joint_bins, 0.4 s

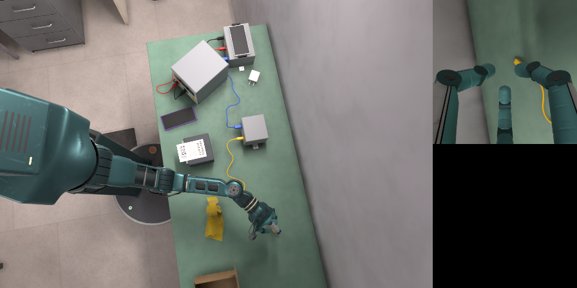R joints -12 16 79 101 38 79, 656 -8 99, 66 -30 -69, -63 29 -72, 32, tips 0 -24 153, 21 12 153, -21 12 153. Torso joints 708. Base. Camera 414 23 1253, -6 18 -98, 95 32 0

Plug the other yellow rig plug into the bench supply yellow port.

128 128 129 129 128 126 54 128 128 128 128 128 128 128 128 128 99 128 128 128
